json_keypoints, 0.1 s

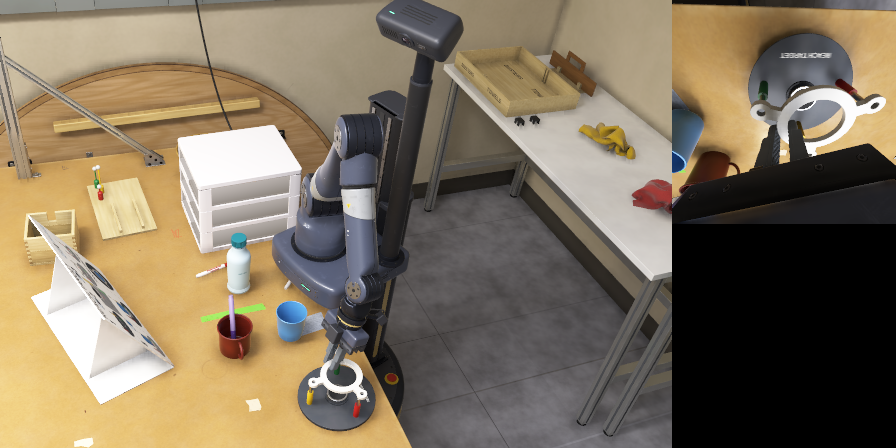R 288 329 93, 31 -1 -95, 5 100 1, 14. Base. Camera 1075 1097 1407, -54 -56 -63, -76 64 9
{"arm": {"points": [249.8, 329.9, 206.7, 286.7, 311.6, 92.7, 288.4, 345.7, 92.9]}, "base": [0.0, 0.0, 0.000]}

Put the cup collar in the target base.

{"arm": {"points": [251.2, 328.9, 207.1, 288.4, 317.5, 93.1, 289.5, 337.9, 93.3]}, "base": [0.2, -0.3, 0.000]}
